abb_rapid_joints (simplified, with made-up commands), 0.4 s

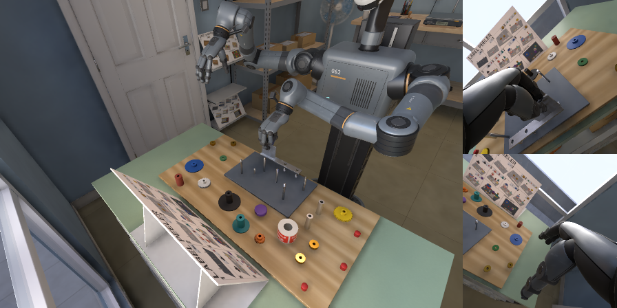R joints 3 80 38 125 85 -98 29, 450 -408 326, 0 0 -100, 100 0 0, 96, tips 17 -13 122, 29 106 123, 6 107 125, -18 107 121. L joints 80 21 -79 116 40 -100 103, 451 -144 108, 7 2 -100, -100 6 -7, 0, tips 17 -40 123, 24 -54 124, 6 -53 125, -13 -42 57. Torso joints 605. Base. Camera 1032 288 662, -52 -57 -64, -70 71 -6
T_ROB_R: MoveAbsJ [3.3,80.5,38.1,124.6,85.2,-98.0,29.5], v10, fine, tool0;
T_ROB_R: g_MoveTo 96.0;
T_ROB_R: Set_thumb [16.8,-12.7,121.9];
T_ROB_R: Set_index [29.1,106.0,123.5];
T_ROB_R: Set_middle [5.6,107.0,124.6];
T_ROB_R: Set_ring [-18.0,106.8,121.1];
T_ROB_L: MoveAbsJ [79.5,21.2,-78.9,115.9,39.9,-99.9,103.3], v10, fine, tool0;
T_ROB_L: g_MoveTo 0.0;
T_ROB_L: Set_thumb [16.8,-40.1,123.2];
T_ROB_L: Set_index [24.1,-54.2,124.4];
T_ROB_L: Set_middle [5.6,-53.1,124.9];
T_ROB_L: Set_ring [-13.5,-42.0,56.7];
Set_torso [605.3];
Set_base [0.0,0.0,0.0];

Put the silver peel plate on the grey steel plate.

T_ROB_L: MoveAbsJ [78.5,21.3,-80.0,115.6,38.8,-98.4,103.2], v30, fine, tool0;
T_ROB_L: Set_thumb [23.1,-77.7,101.2];
T_ROB_L: Set_index [22.2,-33.4,114.5];
T_ROB_L: Set_middle [5.6,-33.3,112.4];
T_ROB_L: Set_ring [-13.4,-42.0,56.6];
